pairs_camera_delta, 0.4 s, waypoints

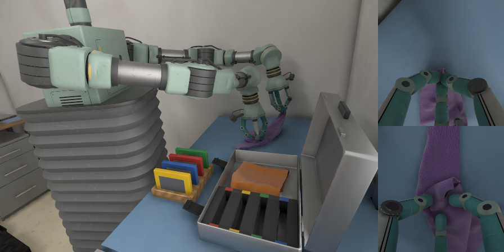R 273 43 871, 25 90 36, 11 -39 91, 28, tips 0 -22 146, 19 11 146, -19 11 146. L 413 -78 955, 32 92 24, 73 -8 -68, 0, tips 0 7 146, 9 -4 147, -6 -2 147. Base. Camera 1204, -11 -93 -35

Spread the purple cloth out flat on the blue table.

R: position x=-7 y=-17 z=-3 rotation rx=+0.1 ry=+0.2 rz=+0.3 grip=-1 thumb thumb_x=+0 thumb_y=+1 thumb_z=+0 index index_x=+0 index_y=+0 index_z=+0 middle middle_x=-1 middle_y=+0 middle_z=+0 | L: position x=+0 y=+0 z=+0 rotation rx=-1.0 ry=+0.4 rz=+0.6 grip=-1 thumb thumb_x=+0 thumb_y=-10 thumb_z=-6 index index_x=-14 index_y=+7 index_z=-8 middle middle_x=+15 middle_y=+7 middle_z=-10 | base forward=+0 left=+0 turn_left=+0.0
